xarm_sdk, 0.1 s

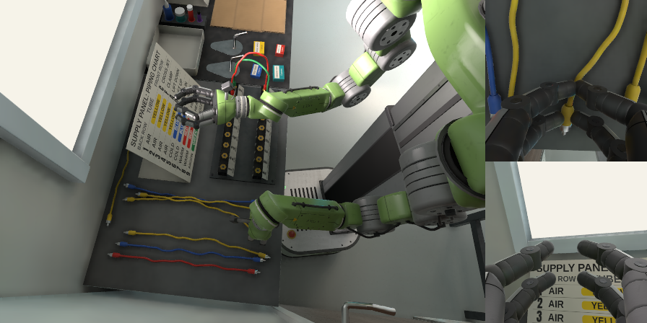R 566 -117 1099, 100 -1 10, 0 -100 -9, 22, tips 19 -19 147, 18 19 147, -18 19 147, -18 -19 147. L 374 185 827, 5 2 -100, -21 -98 -3, 0, tips 18 13 144, 18 3 143, -18 -9 144, -18 12 146. Base. Camera 460 336 1776, -6 -38 -92, -100 9 3
right.set_servo_cartesian([566.2, -117.2, 1099.2, -44.3, -82.3, -136.0])
right.set_gripper_position(151)
right.move_thumb(18.7, -19.2, 146.8)
right.move_index(18.4, 19.2, 146.8)
right.move_middle(-18.4, 19.2, 146.6)
right.move_ring(-18.4, -19.4, 147.0)
left.set_servo_cartesian([373.9, 184.6, 827.3, -178.1, -2.6, -12.2])
left.set_gripper_position(0)
left.move_thumb(18.5, 13.3, 144.2)
left.move_index(18.4, 3.4, 143.2)
left.move_middle(-18.4, -9.0, 144.5)
left.move_ring(-18.4, 12.0, 146.3)
base.move(0.0, 0.0, 0.0)

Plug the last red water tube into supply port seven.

right.set_servo_cartesian([566.0, -117.3, 1099.3, -44.5, -82.3, -135.8])
right.set_gripper_position(149)
right.move_thumb(18.7, -19.6, 146.9)
right.move_index(18.4, 19.2, 146.9)
right.move_middle(-18.4, 19.1, 146.6)
right.move_ring(-18.4, -20.1, 147.2)
left.set_servo_cartesian([371.6, 184.9, 817.7, -179.9, -2.3, -12.3])
left.move_thumb(18.9, -15.6, 126.5)
left.move_index(18.4, 40.0, 109.5)
left.move_middle(-18.4, 34.0, 111.5)
left.move_ring(-18.4, -34.9, 109.4)
